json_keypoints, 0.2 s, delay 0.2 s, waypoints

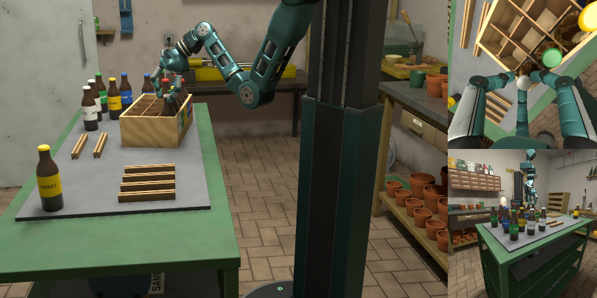R 244 -434 1044, 24 -17 -96, -79 54 -29, 30, tips 0 -23 151, 21 12 152, -20 11 152. Base. Camera 1006 855 1422, -57 -74 -36, -79 62 -1
{"arm": {"points": [214.9, -413.3, 1158.5, 263.6, -447.5, 1051.3, 223.8, -420.3, 1036.4], "thumb": [0.0, -23.4, 151.5], "index": [21.0, 12.1, 151.7], "middle": [-19.8, 11.4, 151.7]}, "base": [0.0, 0.0, 0.000]}

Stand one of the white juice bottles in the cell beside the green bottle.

{"arm": {"points": [215.5, -414.4, 1173.5, 264.6, -447.1, 1065.9, 224.7, -420.0, 1051.3], "thumb": [0.0, -22.9, 151.4], "index": [20.0, 11.7, 151.5], "middle": [-20.0, 11.4, 151.7]}, "base": [0.0, 0.0, 0.001]}
